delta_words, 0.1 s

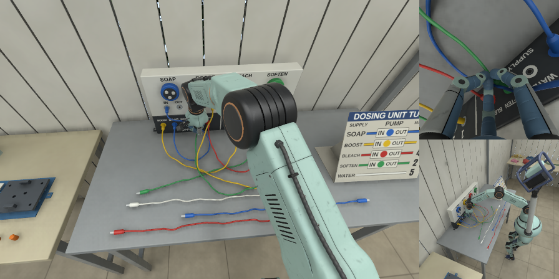R -53 612 592, -2 98 21, -27 -20 94, 0, tips 0 -7 148, 11 4 148, -5 1 147. Base. Head -6 49. Camera 676, 0 75 66, 100 0 0

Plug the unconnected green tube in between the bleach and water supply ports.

R near 1 tipaway 0 open 7t500516491i480491488m518492488 B500500500
